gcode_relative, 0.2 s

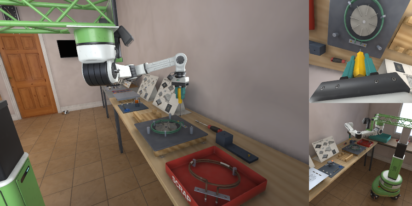R 789 126 231, 0 0 -100, -46 89 0, 27. Base. Camera 281 -658 479, 37 88 -29, 91 -40 -5

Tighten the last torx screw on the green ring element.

G91 G1 X-0.2 Y6.4 Z1.0 A0.0 B0.0 C24.8 S0.2
